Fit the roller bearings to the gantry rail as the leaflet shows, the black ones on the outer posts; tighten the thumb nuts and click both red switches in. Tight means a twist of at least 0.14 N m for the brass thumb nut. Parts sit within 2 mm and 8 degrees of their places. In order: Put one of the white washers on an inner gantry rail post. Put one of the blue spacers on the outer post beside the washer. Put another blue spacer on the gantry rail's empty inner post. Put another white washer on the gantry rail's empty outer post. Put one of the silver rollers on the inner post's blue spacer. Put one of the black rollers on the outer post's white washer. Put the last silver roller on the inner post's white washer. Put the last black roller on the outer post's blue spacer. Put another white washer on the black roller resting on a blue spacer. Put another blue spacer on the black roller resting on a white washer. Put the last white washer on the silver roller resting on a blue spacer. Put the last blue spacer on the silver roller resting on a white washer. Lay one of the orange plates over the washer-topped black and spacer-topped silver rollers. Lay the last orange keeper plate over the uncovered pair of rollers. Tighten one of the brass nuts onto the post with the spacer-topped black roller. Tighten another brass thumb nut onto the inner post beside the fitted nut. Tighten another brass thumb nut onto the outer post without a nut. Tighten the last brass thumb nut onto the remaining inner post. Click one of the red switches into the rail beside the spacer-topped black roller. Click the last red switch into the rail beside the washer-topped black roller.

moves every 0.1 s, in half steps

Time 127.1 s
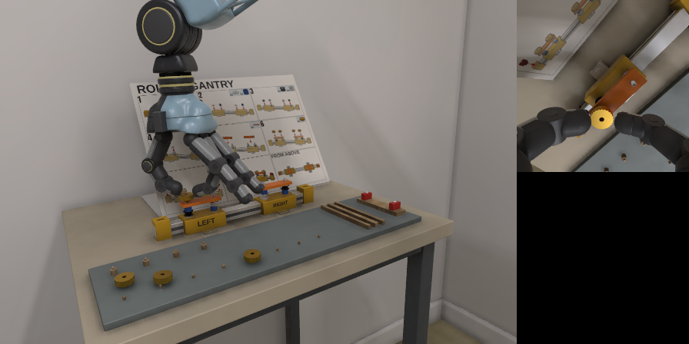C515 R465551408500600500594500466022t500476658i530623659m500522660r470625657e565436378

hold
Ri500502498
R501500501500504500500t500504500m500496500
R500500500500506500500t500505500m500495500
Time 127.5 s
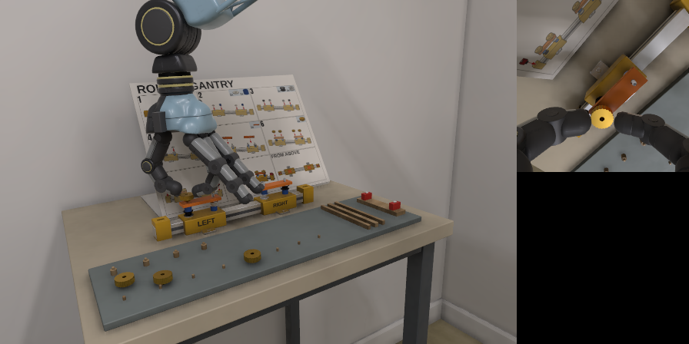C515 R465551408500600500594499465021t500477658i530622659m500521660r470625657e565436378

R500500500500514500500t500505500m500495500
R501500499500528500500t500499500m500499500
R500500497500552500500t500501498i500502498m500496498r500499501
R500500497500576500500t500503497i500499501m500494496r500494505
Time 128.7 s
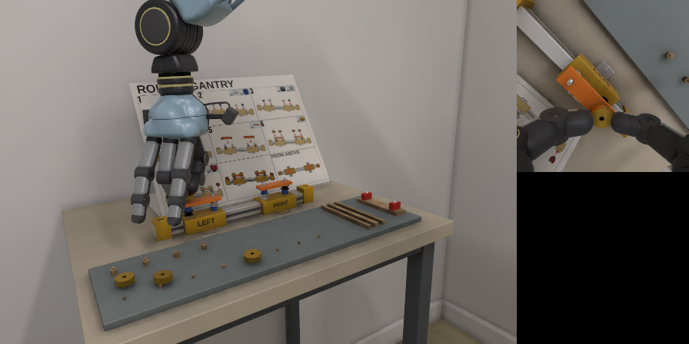C515 R465551408500600500467500406017t500478658i530606672m500518660r470606671e559429368

R497500500500594500500i500498501r500492504
R497500500500592500500i500496502r500493503
R497500500500592500500i500497501r500494503
R497500500501592499500
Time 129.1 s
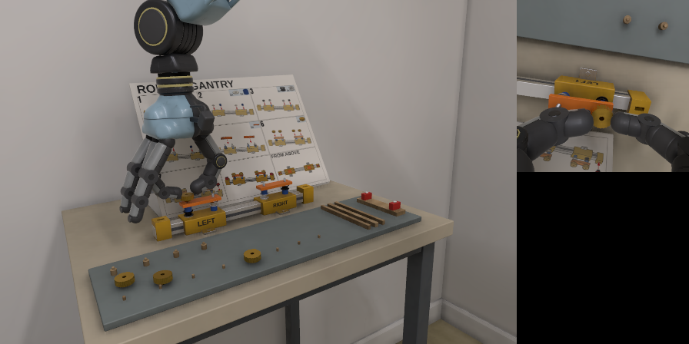C515 R464551407500600500415500448016t500478658i530600674m500518660r470597675e555428362

R497500500501592499500i500497501
R499500501501592501500i500496502
R499500501501586501500i500495502
R499500501500556500500e495500491
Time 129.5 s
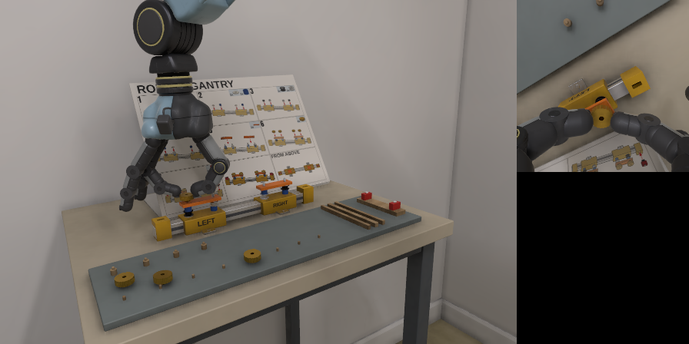C515 R464551408500600500401500512016t500478658i530596676m500518660r470595677e551427357

hold
hold
hold
R500500500500492500500t500503498m500496498
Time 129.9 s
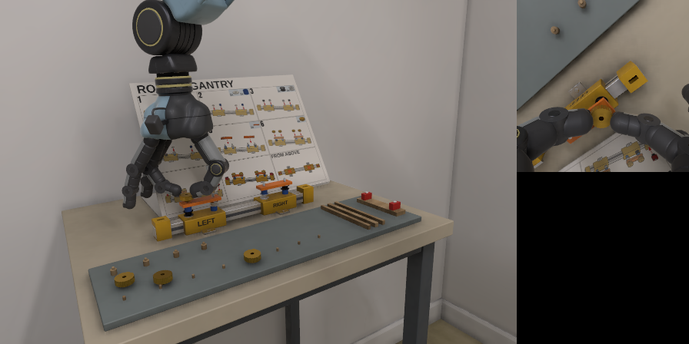C515 R464551408500600500402500522016t500478658i530594676m500518660r470595677e551427357

R500500500500482500500t500501500m500499500
R500500500500452500500t500499500m500501500
R500502500500422500500
R501502501500406500500t500499500m500502500
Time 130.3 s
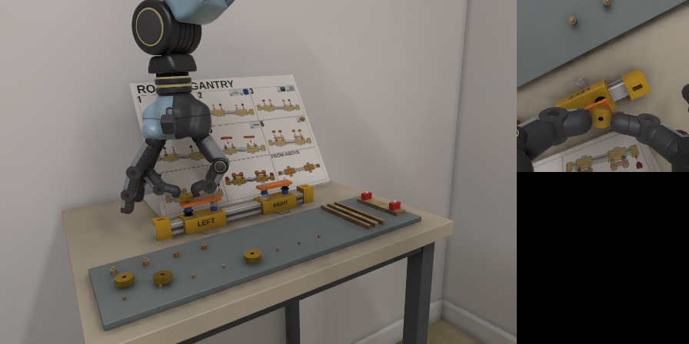C515 R464551407500600500401500489018t500477659i530594676m500518660r470595677e553427359

R501500499500404500500t500498500m500502500
R501500499500404500500t500497500m500503500
R501500499499406501500t500498500i500506497r500506497
R503500500499408501500t500500499i500516491r500517491
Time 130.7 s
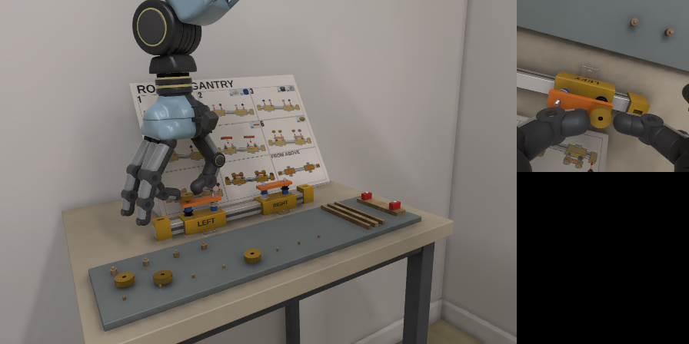C515 R464551407500600500431500427023t500475658i530595676m500521660r470596676e557428365

R503500500500410500500i500517491r500520488
R501500501500410500500t500501500i500516490r500516489
R500500500500410500500i500513491r500514490
R503498503500410500500i500512491r500510492
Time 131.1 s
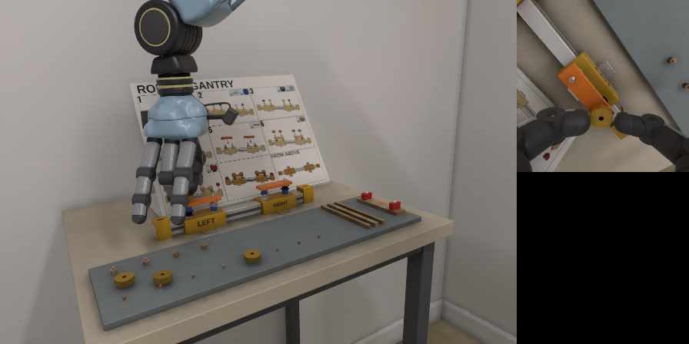C515 R465551408500600500491500400023t500475658i530616664m500522660r470618663e560430370

R500498500500408500500
R500500500500408500500i500504496r500503497
R500502500500410500500
R501500501499410501500i500502498
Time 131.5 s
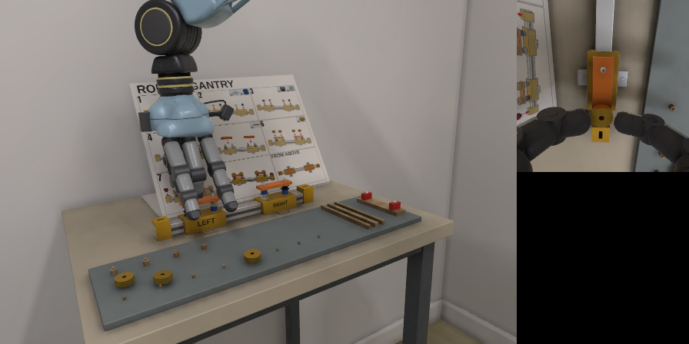C515 R465551408500600500556500417022t500476658i530621660m500522660r470624657e563433374

R500498503499412501500
R500500503500414500500
R500500500500436500500
R499500499500470500500e507510510
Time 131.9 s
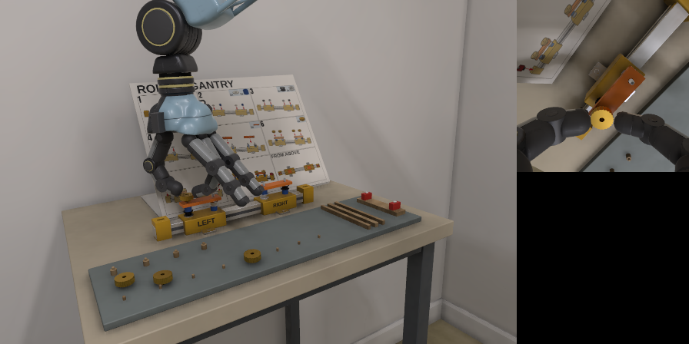C515 R465551408500600500593500463022t500476658i530623659m500522660r470624657e565436378

hold
R500500500500500500500
hold
Ri500502498m500499500
R501500501500502500500t500504500m500496500
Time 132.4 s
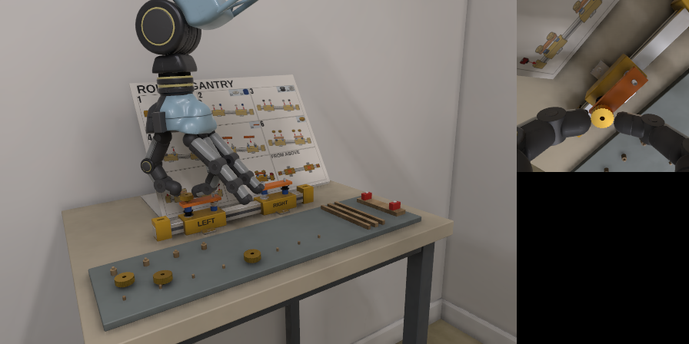C515 R465551408500600500594500466022t500476658i530623659m500521660r470624657e566436378

R500500500500504500500t500505500m500495500
R500500500500512500500t500505500i500502498m500495500
R500500497500520500500t500499500m500499500
R500500497500542500500t500501498i500502498m500496497r500499501
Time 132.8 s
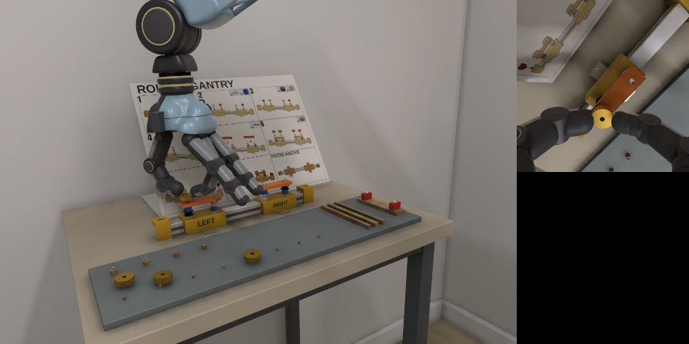C515 R465551408500600500591500458017t500478659i530622660m500519661r470624657e565436378

R500500497500568500500t500503497i500499501m500493496r500495504
R499500499500584500500t500505497i500494505m500492496r500493506
R499500499500588500500i500492507r500492506
R499500499500588500500i500491507r500492506
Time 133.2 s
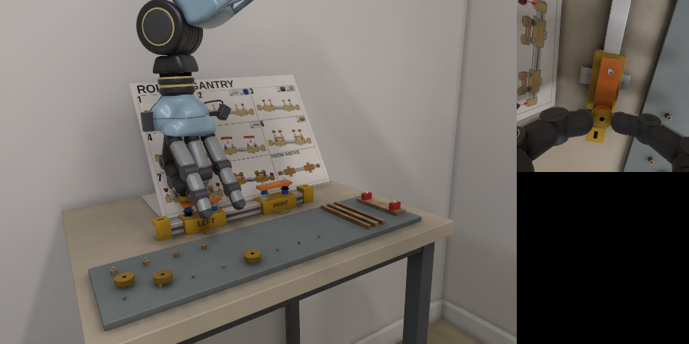C515 R465551408500600500554500416017t500478658i530617664m500518660r470618662e563433375

R499500499501590499500i500493505r500492506
R499500499501592499500i500495503r500492505
R499500499500592500500r500492505
R499500499500592500500i500496502r500492505
